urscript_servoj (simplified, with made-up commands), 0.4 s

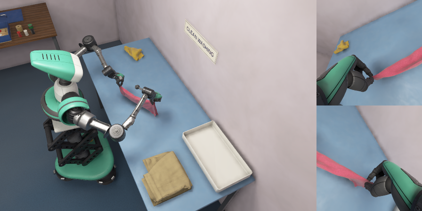R joints 85 52 -63 92 78 -75 5, 592 -215 964, -9 -6 -99, 85 52 -11, 0, tips 16 41 123, 16 55 124, 7 45 63, -10 43 56, -22 42 51. L joints 115 32 -95 122 75 -101 119, 430 53 964, -8 -7 -99, -84 -53 10, 0, tips 15 -41 123, 17 -54 125, 7 -45 63, -10 -43 56, -22 -42 51. Torso joints 207. Base. Camera 124 -1248 2320, 28 57 -77, 91 -42 2
right: servoj([1.4871, 0.9084, -1.0963, 1.6025, 1.3687, -1.3073, 0.0813])
right: rq_move(255)
right: set_thumb([0.016, 0.041, 0.123])
right: set_index([0.016, 0.055, 0.124])
right: set_middle([0.007, 0.045, 0.063])
right: set_ring([-0.010, 0.043, 0.056])
right: set_little([-0.022, 0.042, 0.051])
left: servoj([1.9997, 0.5588, -1.6615, 2.1275, 1.3047, -1.7625, 2.0848])
left: rq_move(255)
left: set_thumb([0.015, -0.041, 0.123])
left: set_index([0.017, -0.054, 0.125])
left: set_middle([0.007, -0.045, 0.063])
left: set_ring([-0.010, -0.043, 0.056])
left: set_little([-0.022, -0.042, 0.051])
set_torso([0.207])
set_base([0.000, 0.000, 0.0000])

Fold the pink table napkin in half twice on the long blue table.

right: servoj([1.5704, 0.8765, -1.0783, 1.5397, 1.4259, -1.5012, 0.0287])
right: set_thumb([0.020, 0.069, 0.108])
right: set_index([0.022, 0.026, 0.108])
right: set_middle([0.006, 0.045, 0.063])
right: set_little([-0.021, 0.041, 0.051])
left: servoj([2.0784, 0.5182, -1.6061, 2.0807, 1.5187, -1.7610, 2.1090])
left: set_thumb([0.019, -0.070, 0.107])
left: set_index([0.023, -0.022, 0.106])
left: set_ring([-0.011, -0.043, 0.056])
left: set_little([-0.021, -0.041, 0.052])
set_torso([0.206])
set_base([0.000, 0.000, -0.0002])
